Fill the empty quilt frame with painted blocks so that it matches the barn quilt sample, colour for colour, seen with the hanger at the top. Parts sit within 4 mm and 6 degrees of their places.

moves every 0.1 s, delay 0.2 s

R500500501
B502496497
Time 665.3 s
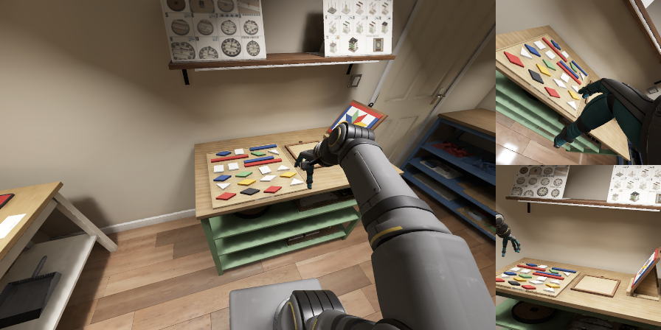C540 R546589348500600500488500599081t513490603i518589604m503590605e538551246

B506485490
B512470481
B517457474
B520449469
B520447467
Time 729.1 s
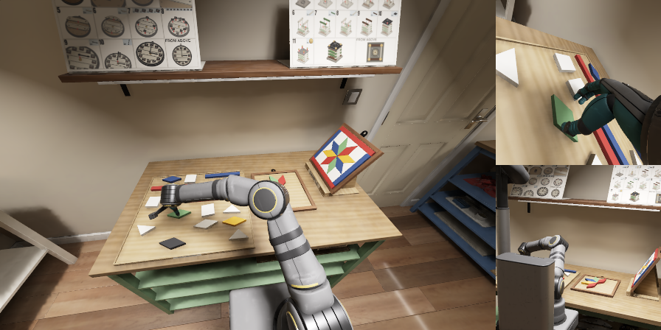C540 R425650354500600500447499585048t513509604i520569605m505569605e514583312

R504517499t500503500i500497500m500497500
R502514500t500506500i500495500m500495500
R501509500i500495500m500495500
R501505500t500505500i500495500m500495500
Rt500501500i500499500m500499500
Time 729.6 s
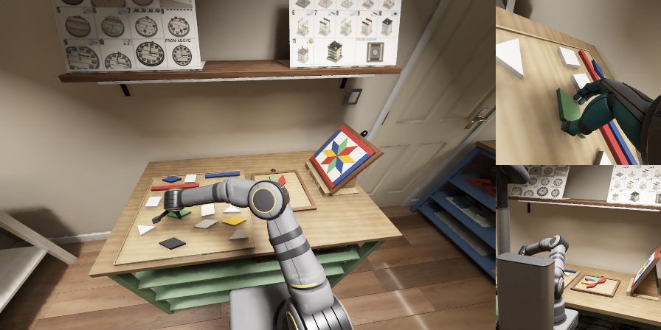C540 R426656353500600500447499585043t513511605i520567605m505567605e514584313

Rt500505499i499498500m500498499
Rt501509499i499496500m500496499
hold
Rt501509499i500495499m500495499
Rt500510499i500494499m500494499
hold
R501498500t500510498
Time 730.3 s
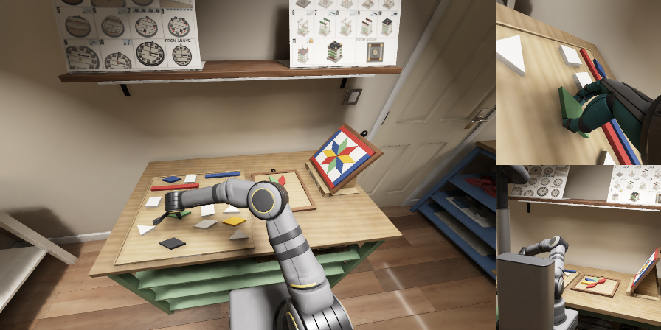C540 R426657353500600500447499585035t513515605i520563605m506563605e514584313

R501493500
R501486500
R502480501500501500500
R503477502
R506478503500502499500
R512482506500503500500e510493500
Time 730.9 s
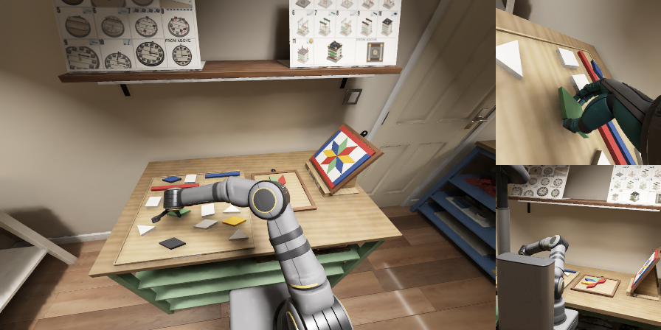C540 R426653353500600500448500585035t512515604i520563605m506563605e515582312

R527488512499508500500e518490500
R544493519500513500500e526486499
R564497526500518500500
R581499532500523500500
R595500534500527500500
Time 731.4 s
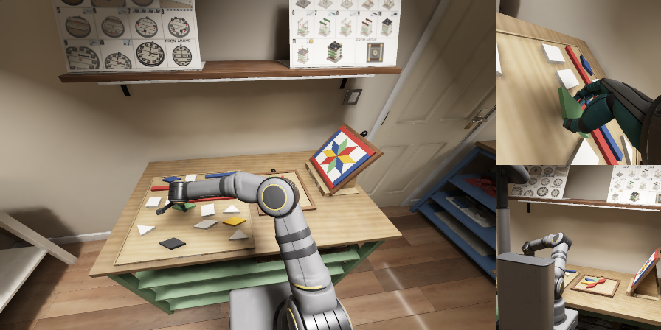C540 R431648356500600500456500590035t512515604i520563605m506563605e516579311

R604500534499529499500e544475480
R609500532499530499500e542477477
R612500529499531499500e538479476
R613499525500531499500e533480474
R613499521500532500500e529483474
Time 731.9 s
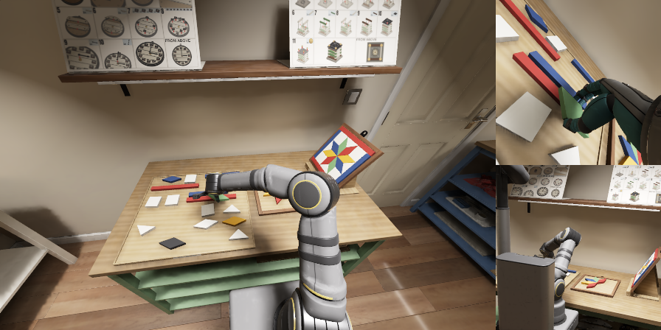C540 R472648370500600500490500600035t512515604i520563605m506563605e536569305

R613499517500531499500e525486474
R612500513500531500500e521489477
R609501509500530499500e519492481
R602503506500529500500
R590507503500525499500t502510499
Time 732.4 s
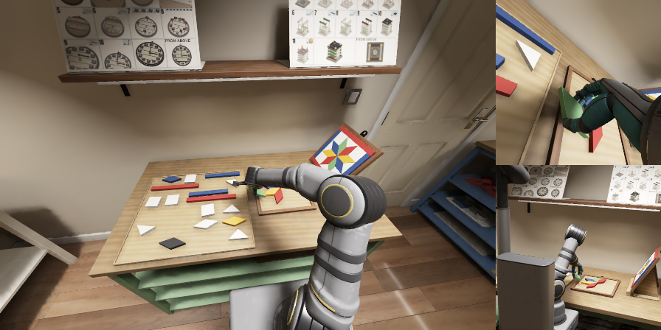C540 R520648377500600500536500593035t512515604i520563605m506563605e549562293

R575509501500522499500
R554509499500516499500
R536507499500511500500
R519504499
R509502500t500509498i499496499m499496499
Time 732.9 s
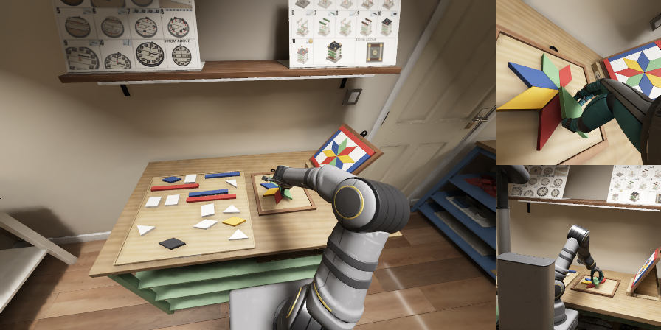C540 R543651377500600500559500581035t514515605i520563605m506563605e549562291

hold
hold
Rm500496499
Rt500510499i500495500
hold
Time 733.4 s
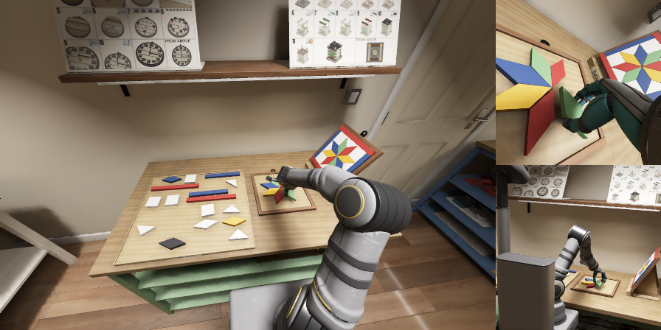C540 R547652377500600500562500579035t513515604i520563605m505563605e550562291

hold
hold
hold
R500500500t500508499i500496499
hold
Rt500507499m500497499
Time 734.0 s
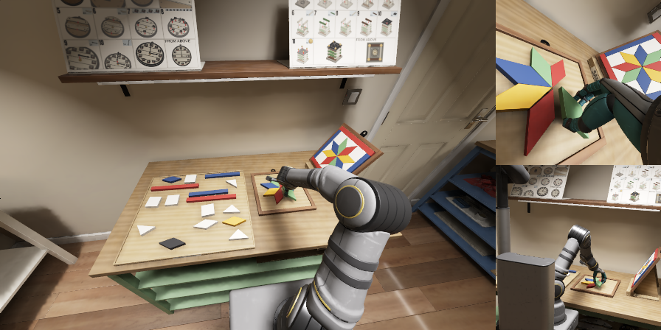C540 R547652377500600500562500579035t513515605i520563606m505563605e550562291

hold
Rt500509498m500496499
hold
Rt500510498
R500501501i500495499m500495499
R500504502499500500500
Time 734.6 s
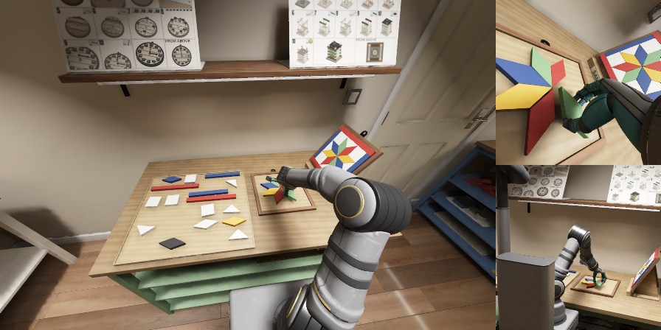C540 R547652377500600500562500579035t513515604i520563605m505563605e550562291

R499508503
R499511503
R499513502499500500500
R500511501
R500509501
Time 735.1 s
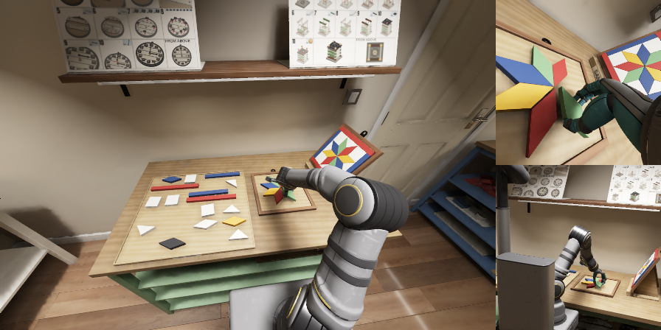C540 R546654377500600499562501579035t512515604i521563605m505563605e551563292

R499506501
R497503501t501508499i499497499m500496499
R498502501t500503500i500499500m500499500
Rt500499500i500501500m500501500
R500501500t500499500i500501500m500501500
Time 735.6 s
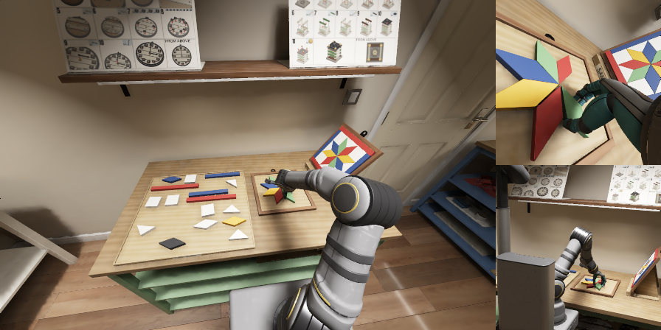C540 R546658378500600499562501579035t512515604i520563605m506563605e551565295

Rt500498500i500502500m500502500
Rt500498500i500503500m500503500
Rt500496500i500504500m500504500
Rt500497500
hold
R500499500
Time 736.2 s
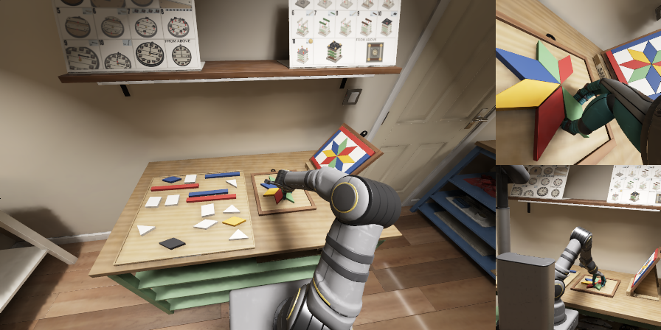C540 R546658378500600499562501579045t512510604i521568605m506568605e551565295

R500493500
R500486500e502496493
R499480500
R498478499500499500500t501499500i499502500m500501500
R494480498
R487483494499497500500
